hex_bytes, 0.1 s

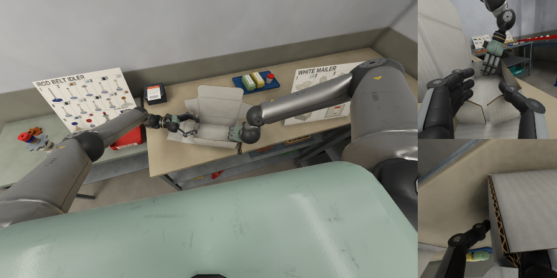R 163 665 382, 3 87 50, -99 -3 11, 10, tips 0 -1 143, 23 27 145, 0 26 146, -23 25 146. L -71 604 396, 99 2 -12, -12 25 -96, 44, tips 0 30 145, 23 -32 146, 0 -32 147, -23 -34 147. Base. Head -11 62. Camera 697, 0 88 47, 100 0 0

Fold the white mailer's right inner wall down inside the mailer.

7FF7FC802800800800FFF8008008008007EB8098007F180480080080087A7DE8057DC6D97F98988008177FC8007EA8008007EB8008007EA800800800800800800
